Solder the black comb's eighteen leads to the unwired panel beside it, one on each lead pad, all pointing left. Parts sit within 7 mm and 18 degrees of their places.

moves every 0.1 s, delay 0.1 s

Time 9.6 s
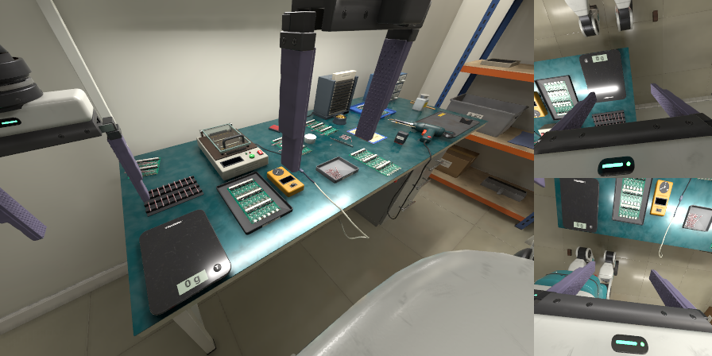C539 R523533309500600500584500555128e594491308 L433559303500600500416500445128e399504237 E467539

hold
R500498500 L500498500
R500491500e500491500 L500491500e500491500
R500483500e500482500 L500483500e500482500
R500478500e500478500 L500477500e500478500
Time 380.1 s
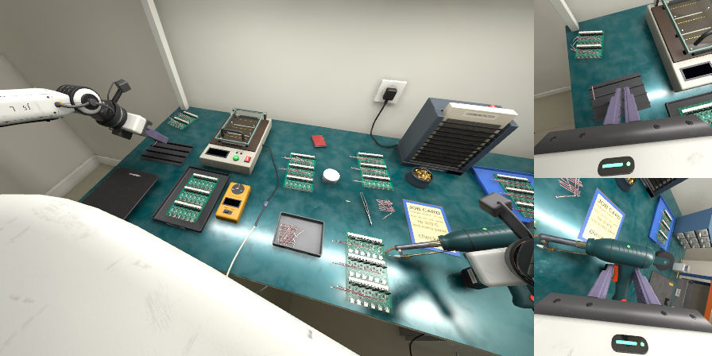C550 R620601285559576527580440496046e628521217 L404612393519583552594500466007e376529289 E527550

L456511525502491500500
L468517518502495500500
L484519509
L495517502500499501500
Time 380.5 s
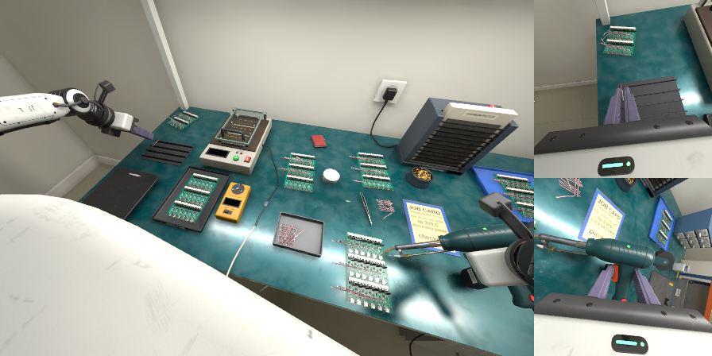C550 R620601285559576527580440496046e628521217 L387617403514582556597500476007e378536294 E527550

L500510500500499501500
hold
hold
hold
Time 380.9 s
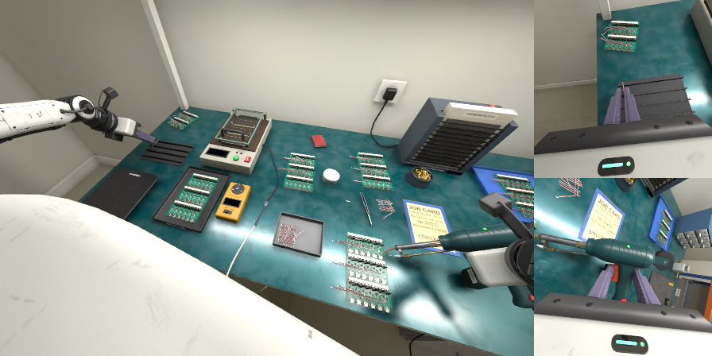C550 R620601285559576527580440496046e628521217 L387621403513582556597500477007e379538296 E527550

hold
R500499500501500499504 L501504503
L503508506500501500500
L503511507
L501509506
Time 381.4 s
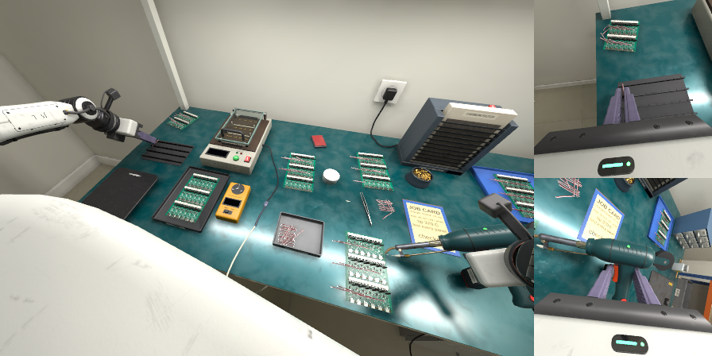C550 R620601285559576528579439496046e628521217 L388623404513582556597500477007e380540297 E527550

L501505503
R499499500500500500504
L500500500
R500499500
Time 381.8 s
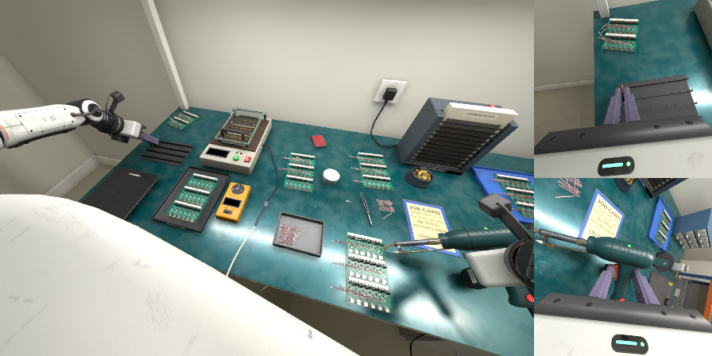C550 R620601285559576528579439496044e628521217 L388625406513582556597500476007e381542299 E527550

hold
L500500500500500500497
hold
hold
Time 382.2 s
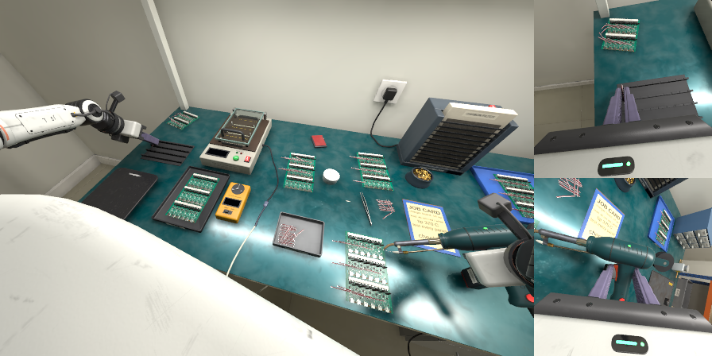C550 R620601285559576528579439496044e628521217 L388625406513582556597500476007e381542299 E527550

hold
L500498499
L499494496
L498492494500500500497
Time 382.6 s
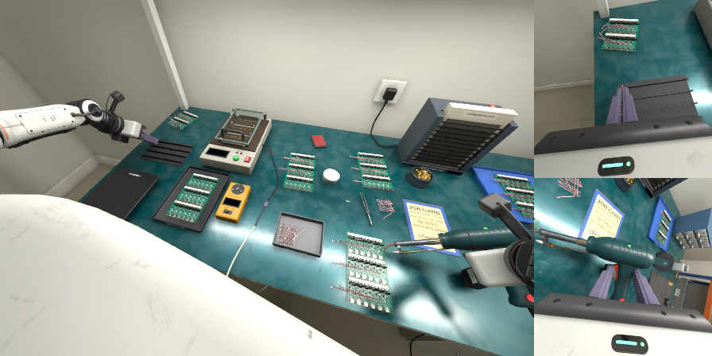C550 R620601285559576528579439496044e628521217 L388625406513582556597500476001e381542298 E527550

L498492494
L499494496
L499497498500500499504
hold
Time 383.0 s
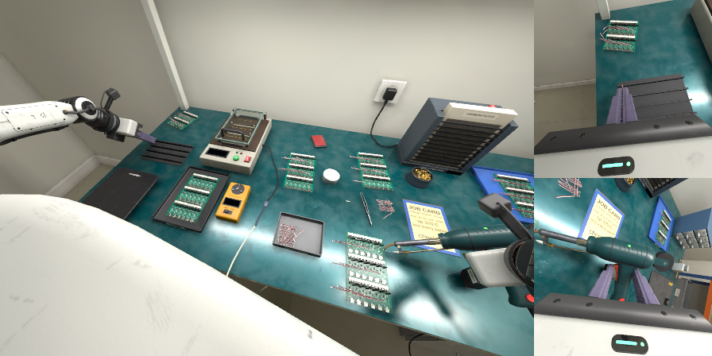C550 R620601285559576528579439496044e628521217 L387622404513582556597501476001e379539296 E527550

hold
hold
hold
hold
L501491500
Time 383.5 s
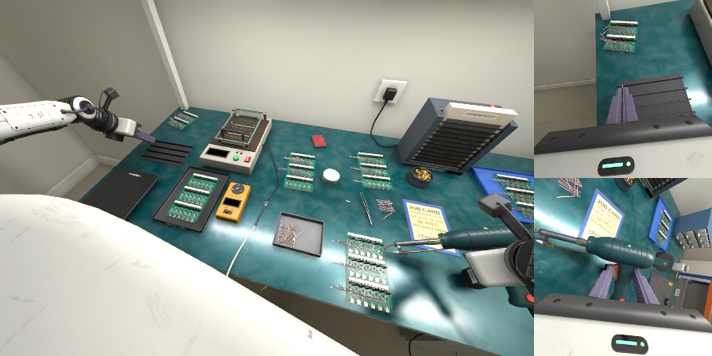C550 R620601285559576528579439496044e628521217 L387622404514582556597500476001e379539296 E527550

L503482499500501501500
L515479492499504501500
L530481483498507500500
L543487475498510500500
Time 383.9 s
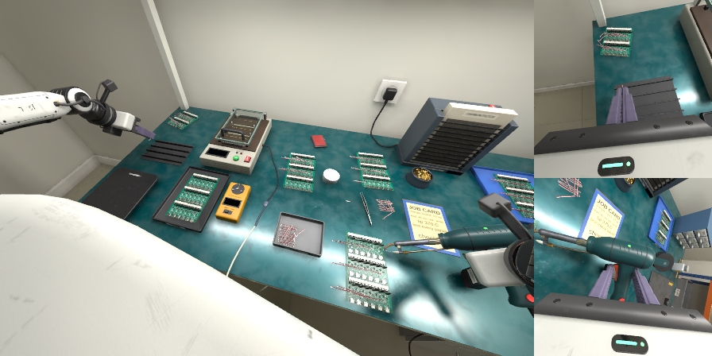C550 R620601285559576527579439496044e628521217 L392614401515582555596500473001e378535294 E527550

L552493470497513501500e494489489
L557498467497514501500
L558500467497514501500
L557502467496514501500
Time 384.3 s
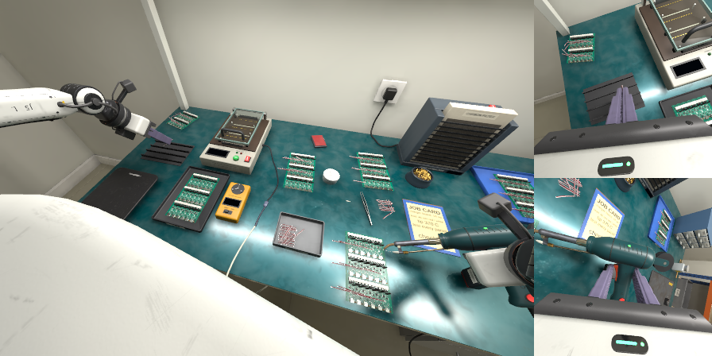C550 R620601285559576527579439496044e628521217 L415611388523585548589501455001e376529289 E527550

L557501467496515501500
L555501467497515502500
L554501468497515502500
L553501469497515501500
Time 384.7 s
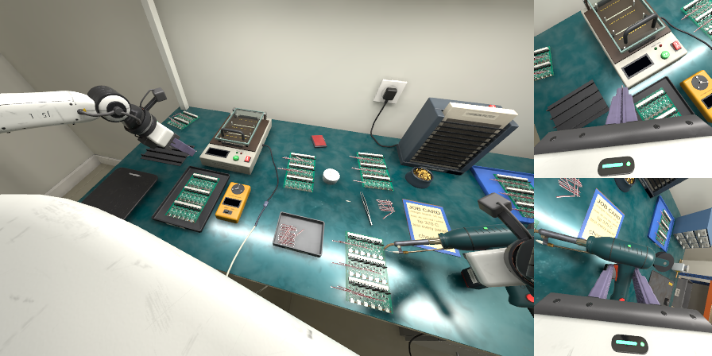C550 R620601285559576527579439496044e628521217 L440612374530587538577501437001e376530290 E527550

L552501470497515501500
L551500470497515502500
L551500469497515503500
L550500470498515503500
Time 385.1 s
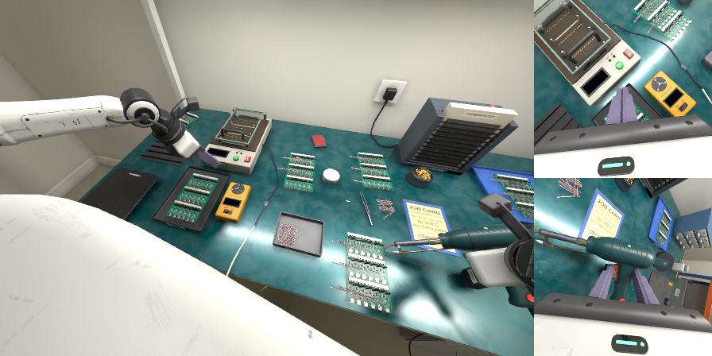C550 R620601285559576528579439496044e628521217 L463612360535590527561500421001e379537296 E527550

L550501470498515502500e523524525
L550501470498515502500e528523527
L550500470498515503500
L550500469498515503500
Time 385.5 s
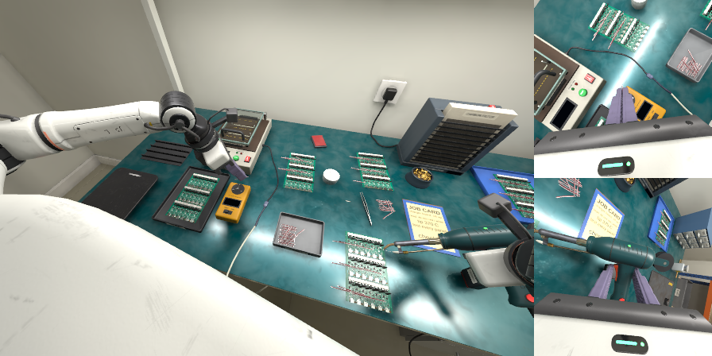C550 R620601285559576527579439496044e628521217 L485612347535592516541500409001e389549307 E527550

L550501470499514502500
L550501470499514502500
L551500469499515503500
L552500469499515503500
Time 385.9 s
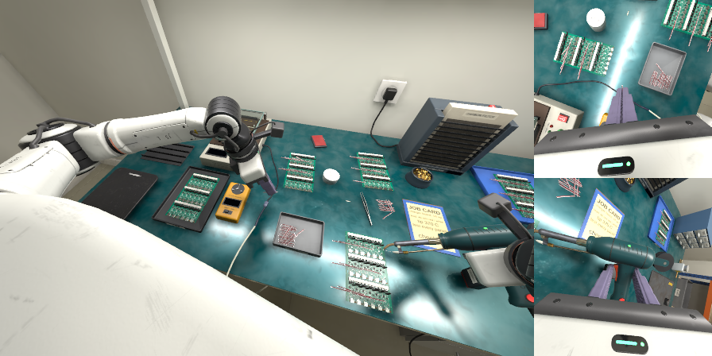C550 R620601285559576527579439496044e628521217 L508613334534594507520500402001e408559319 E527550

L553500468500514503500
L554500468500514503500
L554500467500514503500
L554500468500514503500
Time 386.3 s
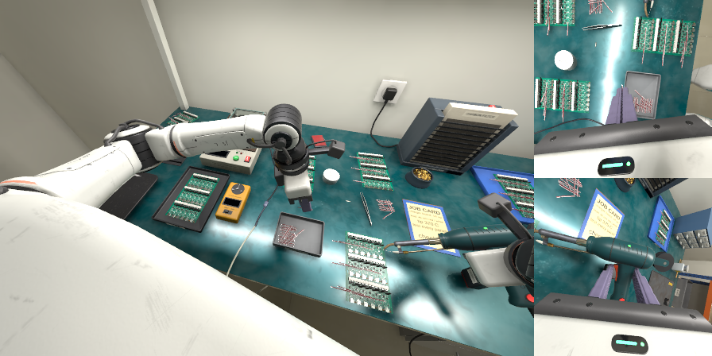C550 R620601285559576527579439496044e628521217 L531613320529596499498500400001e435565327 E527550

L554501468500513502500
L554504469501512502500
L553508471501510501500
L546515477500506500500
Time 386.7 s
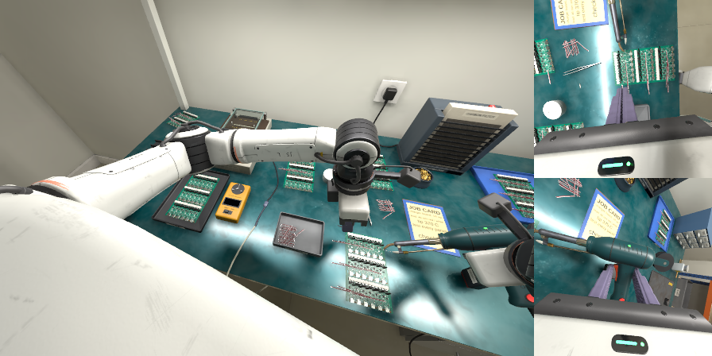C550 R620601285559576527579439496044e628521217 L555614306524597495478500402001e464564325 E527550

L536519485
L524519491
L514516496
L506509499
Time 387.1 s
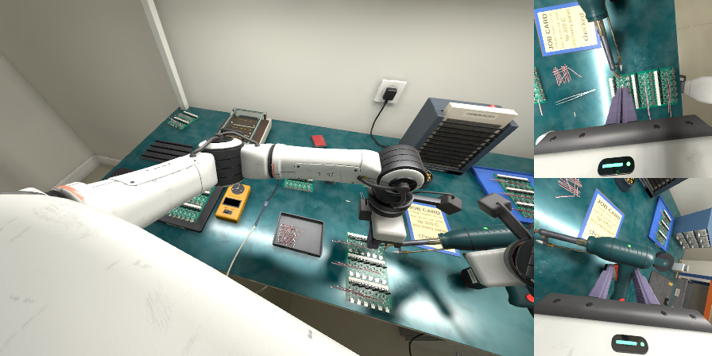C550 R620601285559576527579439496044e628521217 L569622300523597494475500403001e480565318 E527550

hold
hold
L500500500
hold
hold
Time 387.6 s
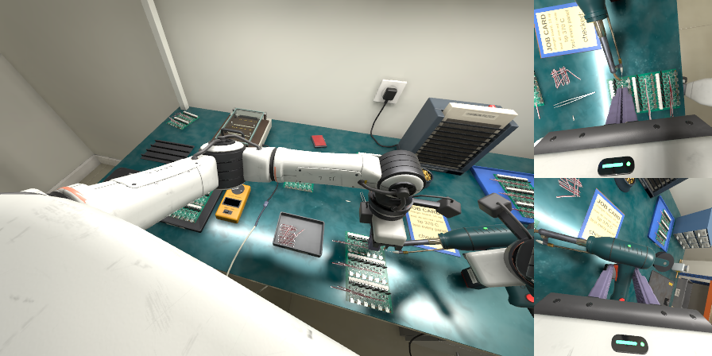C550 R620601285559576528579439496044e628521217 L570623300524597494475500403001e481566318 E527550

hold
R499502500 L501503500
R498504501 L503506499
R497505501 L503507499
R497505501 L501506499
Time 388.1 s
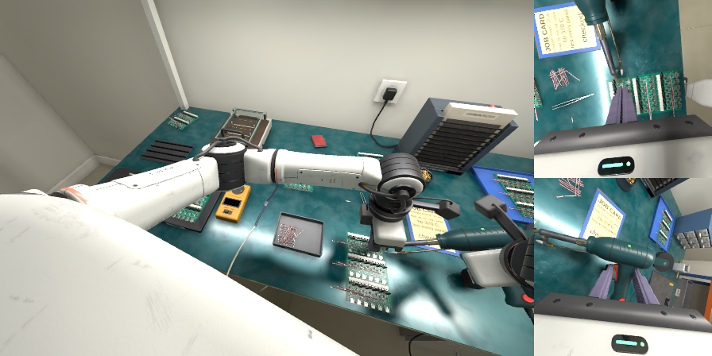C550 R619603285559576527579439496044e628521218 L571625300524597494475500403001e481567317 E527550

R499504500 L500504499
R500503500
hold
hold
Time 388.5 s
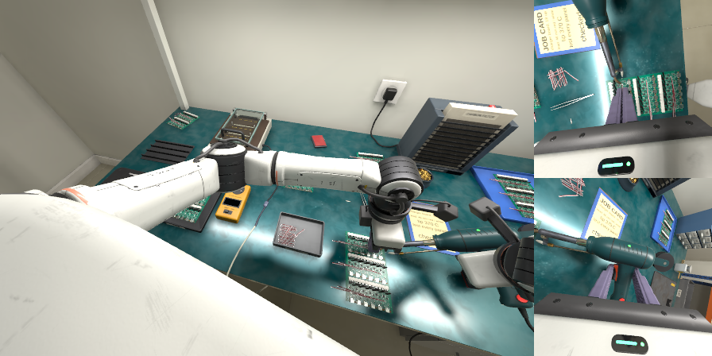C550 R619604285559576528580440496044e628522219 L571626300524597494475500403001e481567317 E527550

L501501500500500500500
hold
hold
hold
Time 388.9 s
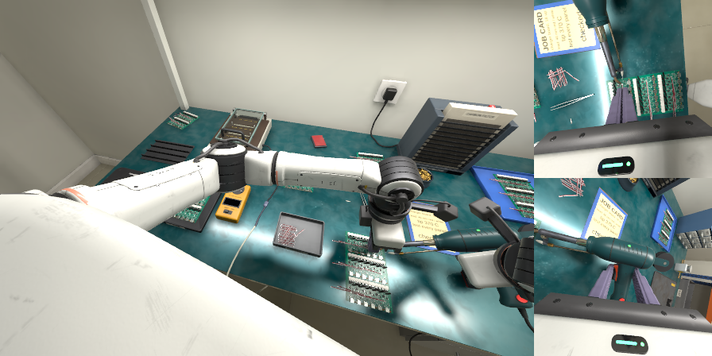C550 R619604285559576528580440496044e628522219 L571626300524597494475500403001e481567317 E527550

hold
hold
hold
hold
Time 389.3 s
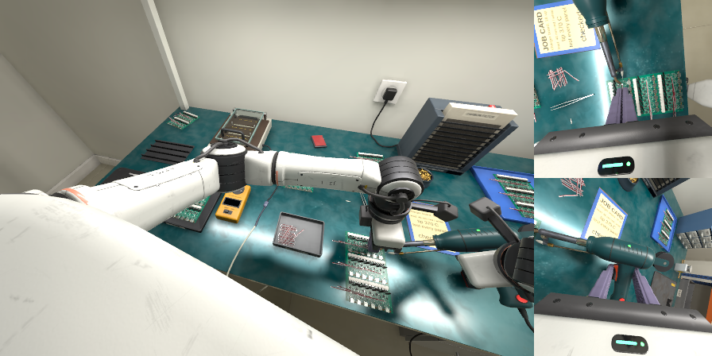C550 R619604285559576528580440496044e628522219 L571626300524597494475500403001e481567317 E527550

hold
hold
hold
R500499500
R503495499
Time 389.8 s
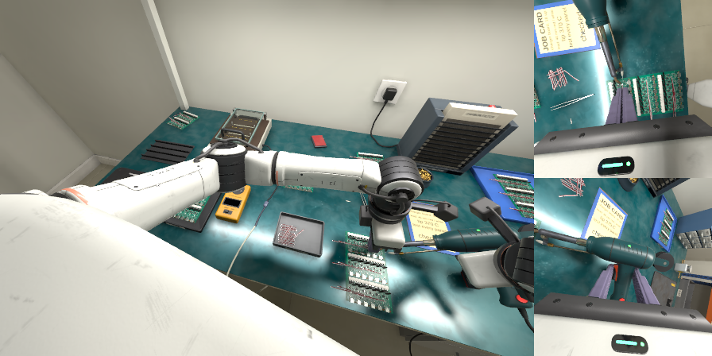C550 R619604285559576528580440496044e628522219 L571626300524597494475500403001e481567317 E527550

R507491498500499500500
R511491497e504502481
R513494496500500500500e503508483
R509497498e502507490
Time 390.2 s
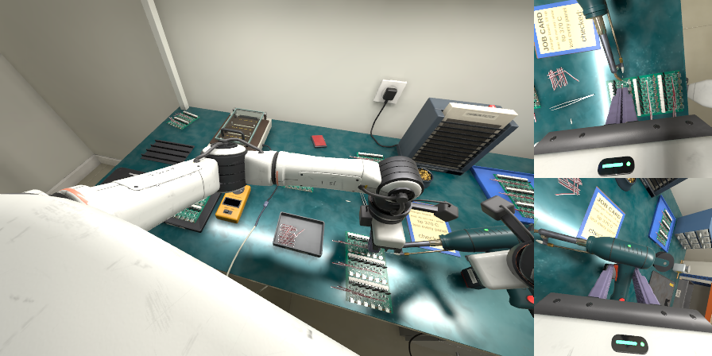C550 R621602284558576528580440497044e629522214 L571626300524597494475500403001e481567317 E527550

hold
hold
hold
hold
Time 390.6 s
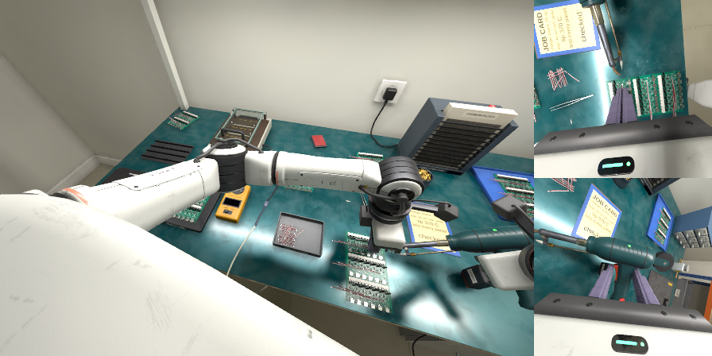C550 R624601284559576528580440497044e630524212 L571626300524597494475500403001e481567317 E527550

hold
hold
hold
hold
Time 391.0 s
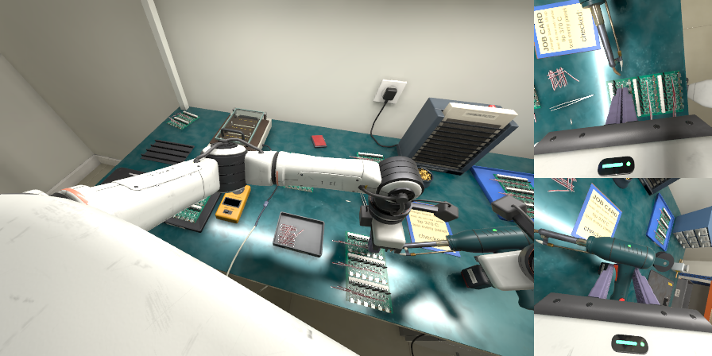C550 R624601284559576528580440497044e630524212 L571626300524597494475500403001e481567317 E527550

hold
hold
R500490499 L500500499500500500510
R500480499 L500500499500500500507
R502472499501503501500
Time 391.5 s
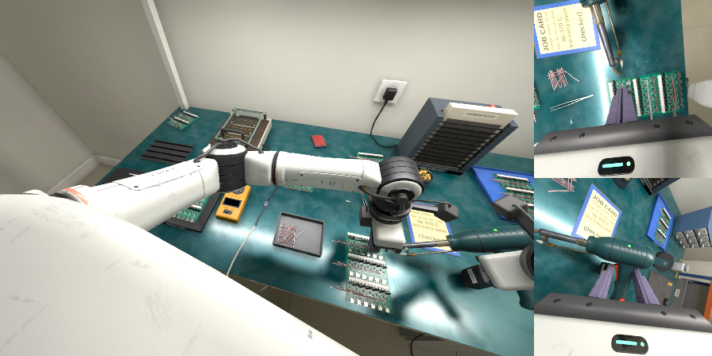C550 R624600284559576528580440497044e630523211 L571626299524597494475500403001e481567317 E527550

R505469497501506502500
R510474494503511504500
R515483490504514506500 L499499501
R519491489504516507500 L498492501
